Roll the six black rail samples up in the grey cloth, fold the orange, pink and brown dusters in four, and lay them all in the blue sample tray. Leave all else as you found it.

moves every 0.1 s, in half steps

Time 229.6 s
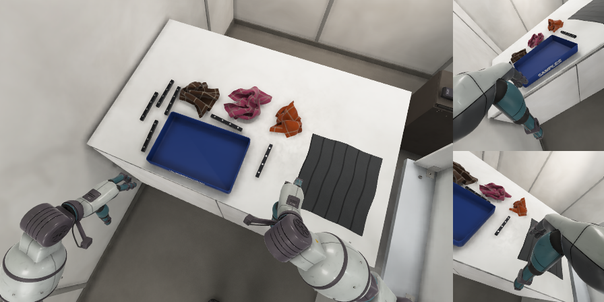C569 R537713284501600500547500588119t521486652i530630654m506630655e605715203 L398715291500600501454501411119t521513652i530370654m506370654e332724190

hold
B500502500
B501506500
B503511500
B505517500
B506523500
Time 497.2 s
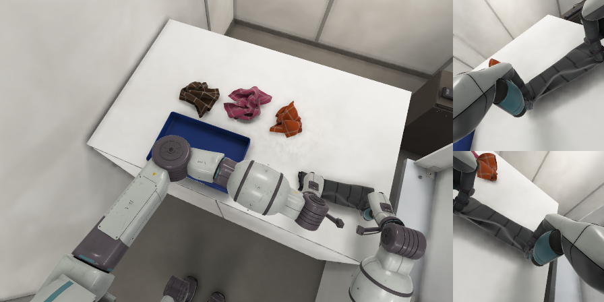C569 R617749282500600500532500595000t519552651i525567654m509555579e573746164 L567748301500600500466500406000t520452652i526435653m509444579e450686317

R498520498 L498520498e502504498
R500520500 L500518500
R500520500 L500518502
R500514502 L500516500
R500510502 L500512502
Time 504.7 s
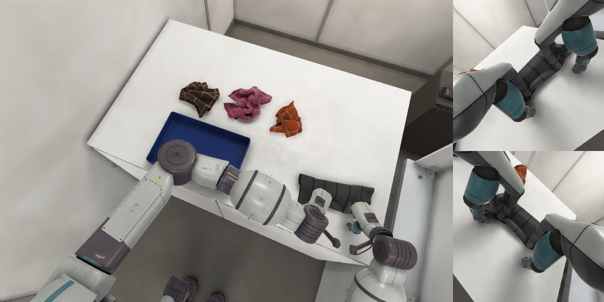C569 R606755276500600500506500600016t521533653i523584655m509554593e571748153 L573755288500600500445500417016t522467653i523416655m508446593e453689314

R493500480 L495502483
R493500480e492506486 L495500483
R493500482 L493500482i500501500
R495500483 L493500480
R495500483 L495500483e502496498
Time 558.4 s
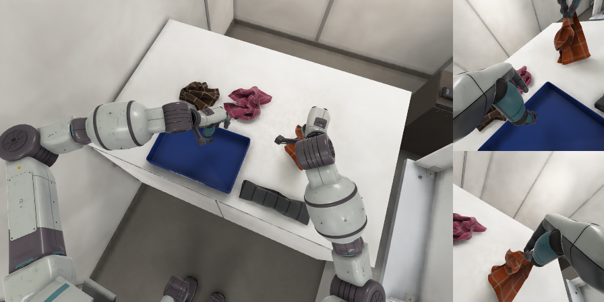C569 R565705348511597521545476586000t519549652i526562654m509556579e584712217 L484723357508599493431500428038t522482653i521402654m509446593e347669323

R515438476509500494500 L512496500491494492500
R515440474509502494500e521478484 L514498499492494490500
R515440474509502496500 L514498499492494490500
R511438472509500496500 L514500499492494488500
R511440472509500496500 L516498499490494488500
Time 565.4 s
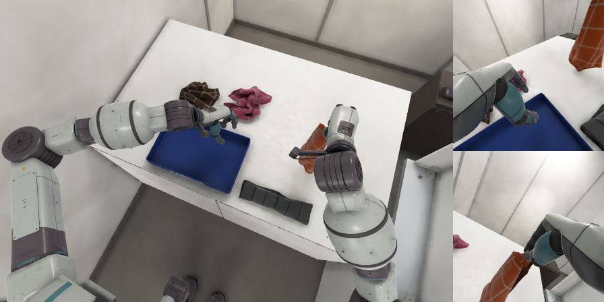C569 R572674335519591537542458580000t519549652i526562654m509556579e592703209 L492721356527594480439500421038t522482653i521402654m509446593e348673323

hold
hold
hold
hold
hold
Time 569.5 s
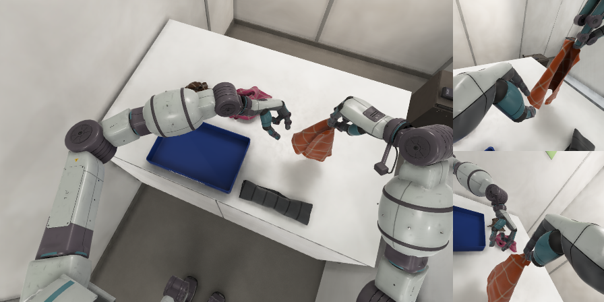C569 R574673336483594528450467580000t515550652i526559653m509556579e593696211 L542709351546574451428499431018t521469653i523415655m508446593e386682331

R501502504496472499500 L540498491495504493500
R502500502498476498500 L534496492497502495500
R502498502498484500500t511535484 L525498495496502497500
R500498500498492500500
L504500499
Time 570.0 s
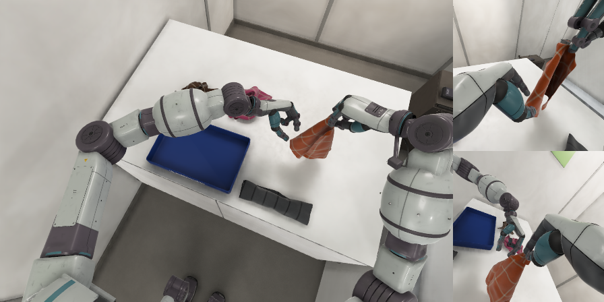C569 R574673337479595523436469570000t515550651i526559653m509556579e591693218 L549709349547571447426499433018t521469653i523415655m508446593e393684331

hold
hold
hold
hold
hold
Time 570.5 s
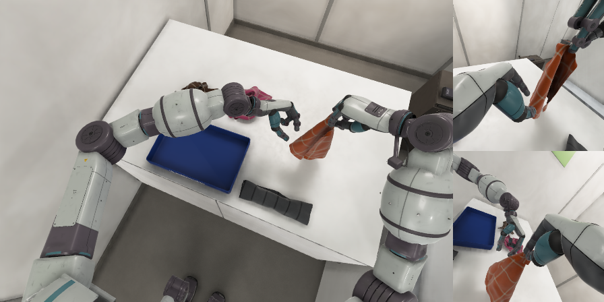C569 R574673337479595523436469570000t514551651i526559653m509556579e591693218 L549709349547571448426500433018t521469653i523415655m508446593e393684331

hold
hold
hold
hold
hold
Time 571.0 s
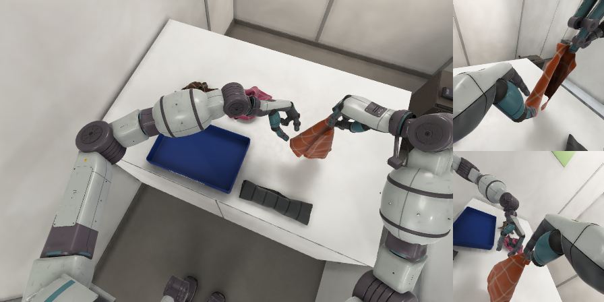C569 R574673337479595523436469570000t514551651i526559653m509556579e591693218 L549709349547571448426500433018t521469653i523415655m508446593e393684331

hold
hold
hold
hold
hold
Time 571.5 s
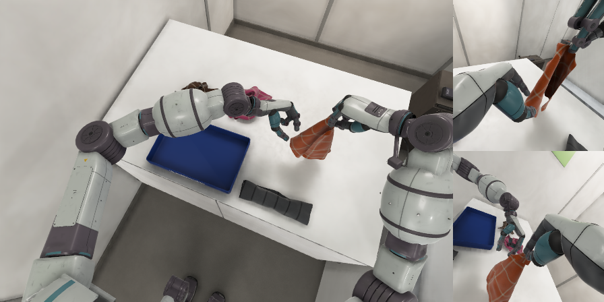C569 R574673337479595523436469570000t514551651i526559653m509556579e591693218 L549709349547571448426500433018t521469653i523415655m508446593e393684331

hold
hold
hold
hold
hold
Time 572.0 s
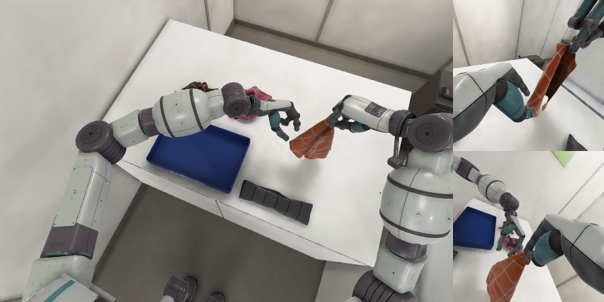C569 R574673337479595523436469570000t514551651i526559653m509556579e591693218 L549709349547571448426500433018t521469653i523415655m508446593e393684331

hold
hold
hold
hold
hold
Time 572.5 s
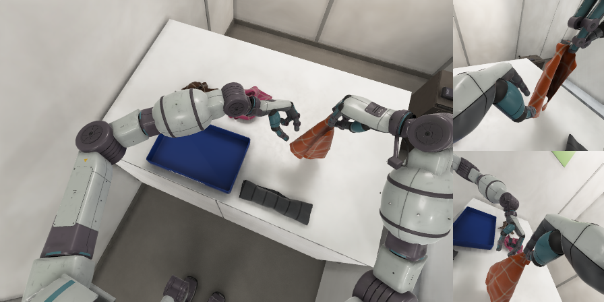C569 R574673337479595523436469570000t514551651i526559653m509556579e591693218 L549709349547571448426500433018t521469653i523415655m508446593e393684331

hold
hold
hold
hold
hold
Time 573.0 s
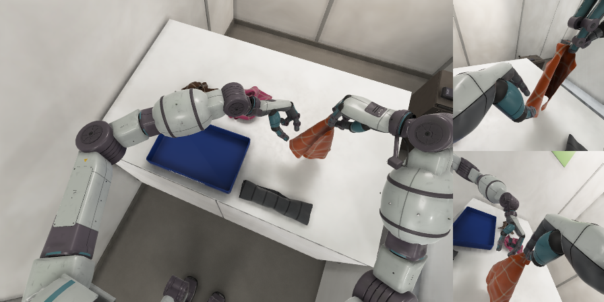C569 R574673337479595523436469570000t514551651i526559653m509556579e591693218 L549709349547571448426500433018t521469653i523415655m508446593e393684331

hold
hold
hold
hold
hold
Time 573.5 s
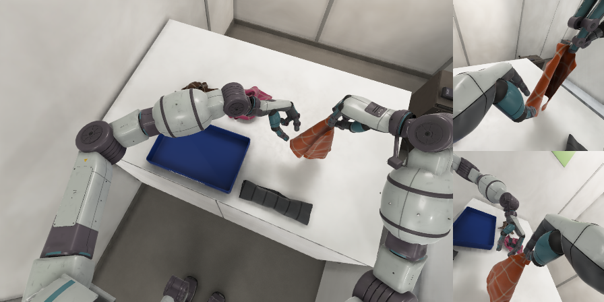C569 R574673337479595523436469570000t514551651i526559653m509556579e591693218 L549709349547571448426500433018t521469653i523415655m508446593e393684331

hold
hold
hold
hold
hold
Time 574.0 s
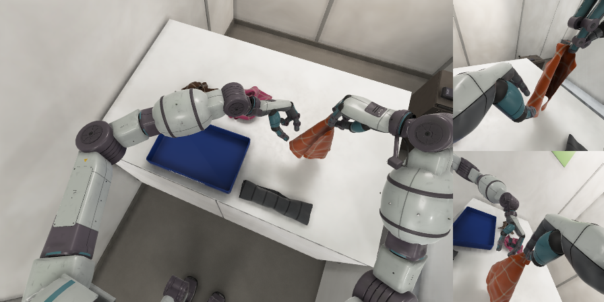C569 R574673337479595523436469570000t514551651i526559653m509556579e591693218 L549709349547571448426500433018t521469653i523415655m508446593e393684331

hold
hold
hold
hold
R500500500500504500500 L498502500500498498500t500498500i500502500
R500500500500510500500 L496502499498496498500t500497500
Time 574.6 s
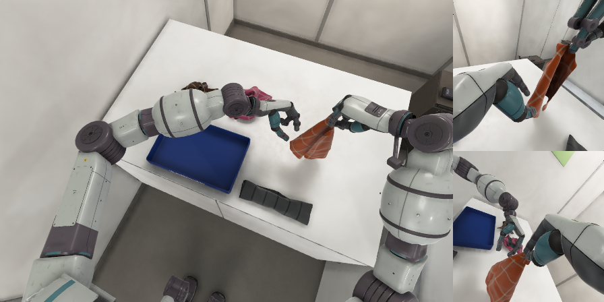C569 R574674337480595523437469572000t514551651i526559653m509556579e591693218 L549709349548571448427500432017t521468653i523416655m508446593e393684331

R498500500500516500500 L494502497496494497500t501489498i501509498m500500497
R498500500500520500500 L494500497496492497500t500499500i500501500m501500500
R498500498500522500500i506469482 L494502497497490495500t501496499i501504499m500500499
R500500498502524500500 L494504499497490495500t501492498i501508498m500500497
R498500498502524500500 L494506499496490497500t500501500i500498500m500500501
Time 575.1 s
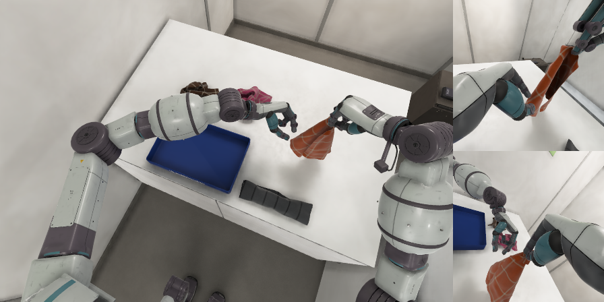C569 R574674337484595527452469582000t514551651i526559653m509556579e593695213 L548709348554567450432500427004t522459651i524424653m509446590e389685331

R498500500500524500500e511500476 L496504497496492497500t499505501i499496501m500500502
R498498500500524500500 L496504499497490495500t499508502i499493502
R498498498500524500500 L496506499497488495500
R498500500500522500500 L496510497497488493500
R500502500500522500500t512523489i504483490 L498512498495488493500
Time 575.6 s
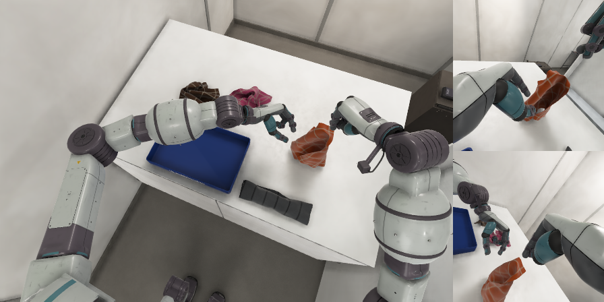C569 R574673337489595529468469590000t514562647i528546647m509556579e595695208 L547710348561564453438501421014t521466653i523417655m509446593e385686330

R500500500500522500500 L500514498494488491500e487514495
R498502500500524500500 L502514500494486491500e489516496
R496500499502524500500i504483489 L504518499494484489500e489528492
R496500499500522500500t509507499i500499500m500499502 L505522497492484488500
R500498500500520500500t509508499m500499503 L504520499492484486500
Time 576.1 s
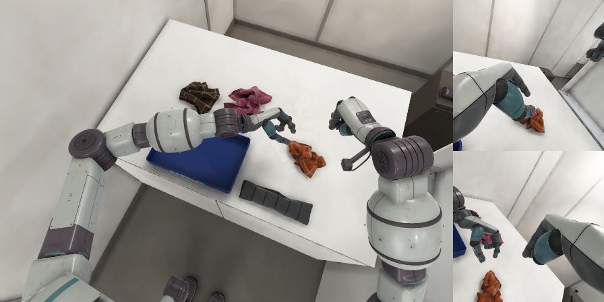C569 R574673337495595531487469594000t513561648i528547648m509556579e596695205 L548714348571556458449501414014t521466653i523417655m509446593e382692328

R500500500500514500500t510507499i500499500
Rt508497503i499508503m500501498 L502506500
R500500500500500498500t507492504i499512504m500500499
Rt507492504i500513504m500499504 L500502498500498500500
R500500500t507493503i500513504m500498508 L500502500
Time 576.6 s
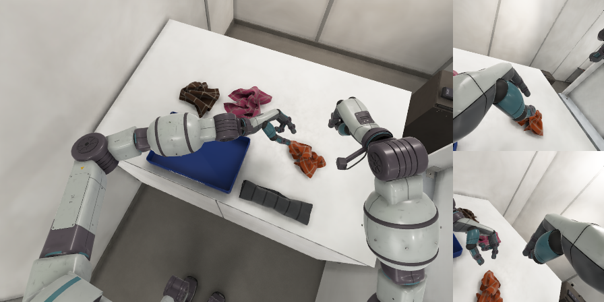C569 R574674337497595531492469595000t512557650i528553651m509555581e596695205 L549716348576552460453501412014t521466653i523417655m509446593e382697327

Rm500499510
Rt506493503i501512504m499500508
Rm499500506
Rt505493503i501512504
Rm500500502
hold
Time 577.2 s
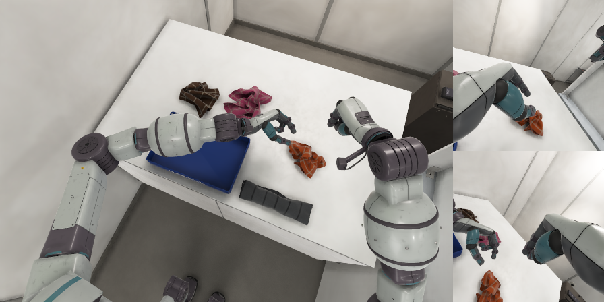C569 R574674337497595531492469595000t513555651i529556652m508554592e596695205 L549716348576552460453501412014t521466653i523417655m509446593e382697327

Ri501510503
Rt504495501m500500501
Rt503495501
Ri501510503
Rt503497501i501508502
Rm500500499
Rt502500500i501504501
hold
Rm500500499
Rt502501500
Rm500500499
Rm500500499
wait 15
Ri500504501
hold
hold
hold
hold
hold
hold
hold
hold
hold
Ri500505502
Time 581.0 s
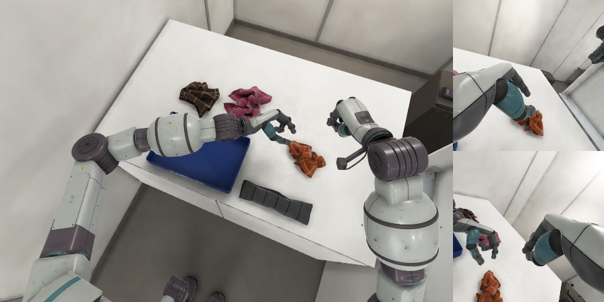C569 R574674337497595531492469595000t515551652i530559654m508554591e596695205 L549716348576552460453501412014t521466653i523417655m509446593e382697327

hold
hold
hold
hold
Rt502505499i501497499
Rt503512497i502490496m500500498
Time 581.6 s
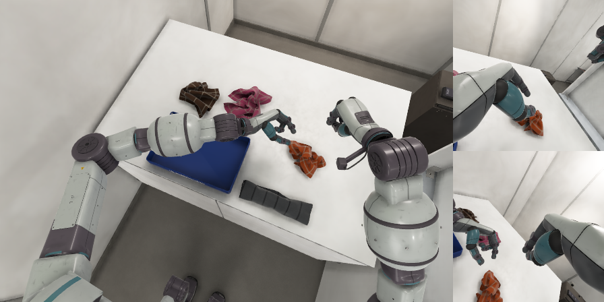C569 R574674337497595531492469595000t515553651i530561654m508554591e596695205 L549716348576552460453501412014t521466653i523417655m509446593e382697327

Rt503516495i503486494m500500496
Rt502505499i500498499
Rt502493502i497512504m500500496
Rt501492503m500500499
Rm500500502
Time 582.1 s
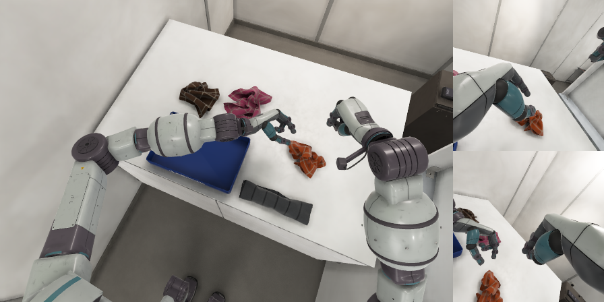C569 R574674337497595531492469595000t514555651i530558653m508555586e596695205 L549716348576552460453501412014t521466653i523417655m509446593e382697327

Rm500500505
Rm500500505
Rm500500504
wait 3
Rt502500500
Ri500502500
Rt502501500m500500501
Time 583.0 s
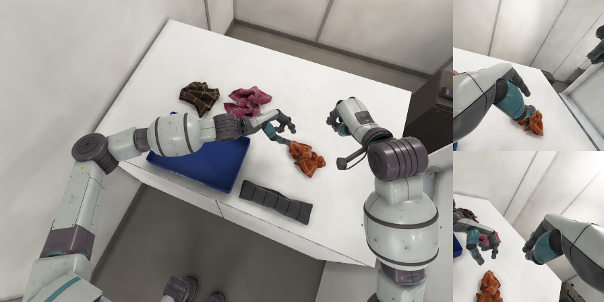C569 R574674337497595531492469595000t516551653i530563655m508554592e596695205 L549716348576552460453501412014t521466653i523417655m509446593e382697327

Ri499502500
hold
hold
hold
hold
hold
hold
Rt501501500
hold
hold
Ri501504501
hold
hold
Ri500504501
hold
hold
hold
hold
Rt502502500
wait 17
Rt501501500
hold
hold
hold
hold
hold
hold
hold
hold
hold
hold
hold
hold
hold
hold
Rt502502500i500503501
hold
hold
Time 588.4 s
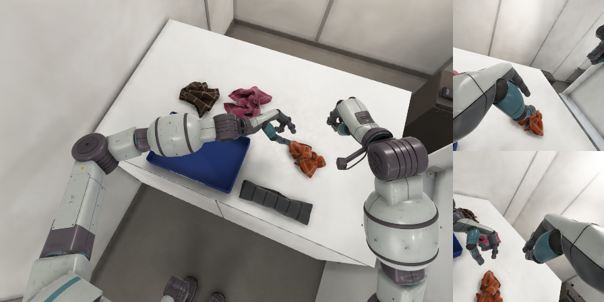C569 R574674337497595531492469595000t516551653i529563655m508554593e596695205 L549716348576552460453501412014t521466653i523417655m509446593e382697327

hold
hold
hold
hold
hold
hold
hold
hold
hold
hold
hold
Rt502501500i499500500
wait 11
L503510496506500503500t500498500
L504524491513498506500t500495500i500503500
L507540485523496510500t500494500i500504500
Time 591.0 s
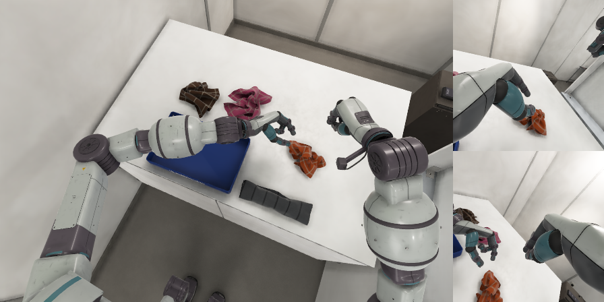C569 R574674337497595531492469595000t516552653i528564655m508554593e596695205 L549719347574556464454504412011t521463653i523419655m509446593e383699327

L510548481530496512500i500504500
L512552478532496512500t500500499i500502500
L510554479532494512500t501494499i501506499m500500499e519540485
L510554479532494514500t500499500i500501500m499500500
L510554479532494514500t500499500i500502500m499500500
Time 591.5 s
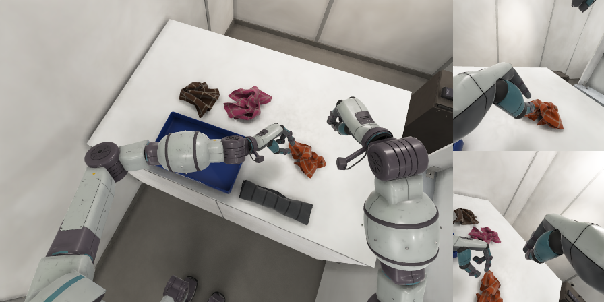C569 R574673337497595531492469595000t516552653i528564655m508554593e596695205 L552733343568572485456524414003t522458653i524424654m508446593e387708323

L512554480528494511500t500493498i501508498m500500497
L514550480523496508500t500499500i500501500m501500500
L513542484515498505500t500502501i500498501e520526490
L512534488508498503500m500500502e516518493
L512528492t500504501
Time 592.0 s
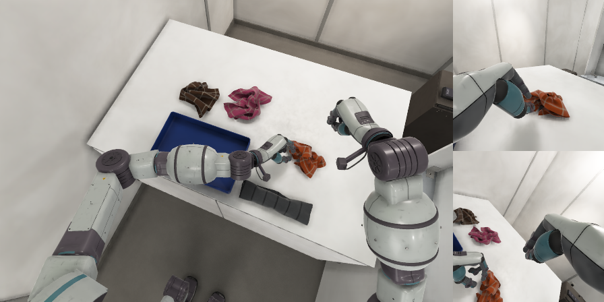C569 R574674337497595531492469595000t516552653i528564655m508554593e596695205 L555744339564577498456534417004t521459653i524424655m509446593e392717320

L512526492
L512528492
L512526492
L511522494502500500500
L507516495
